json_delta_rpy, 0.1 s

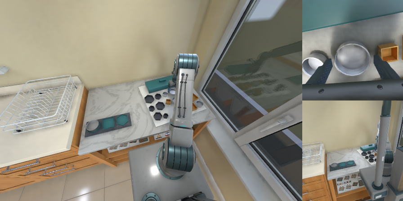R 607 -260 45, 0 -1 -100, 0 -100 1, 87. Base. Head -15 51. Camera -3 130 734, 61 -17 -77, -26 -96 0

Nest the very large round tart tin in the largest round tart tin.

{"arm": {"grip": 0.66}}
